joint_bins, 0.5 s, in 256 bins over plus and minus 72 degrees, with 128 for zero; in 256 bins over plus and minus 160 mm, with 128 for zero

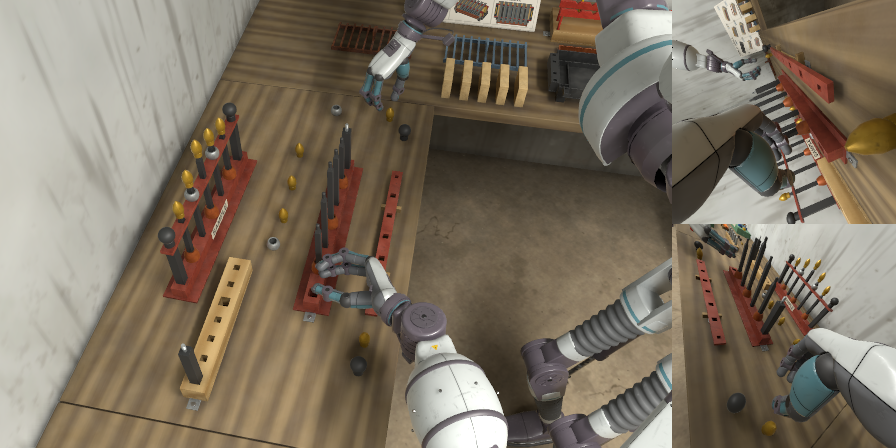R joints 34 119 -62 105 13 24 72, 408 -702 116, 0 0 -100, 93 38 0, 34, tips 21 31 153, 33 85 155, 9 85 155. L joints 88 34 -98 116 -31 -27 12, 645 -165 112, 91 -36 -21, 36 93 -1, 25, tips 21 -35 153, 34 -80 155, 9 -81 154. Torso joints 452. Camera 724 554 1172, -9 -63 -77, -99 15 0

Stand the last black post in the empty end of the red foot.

128 128 128 128 128 128 128 73 128 128 128 128 128 128 128 128 128 122 137 147 108 119 160 137 54 128 128 128 128 128 128 128 128 128 128
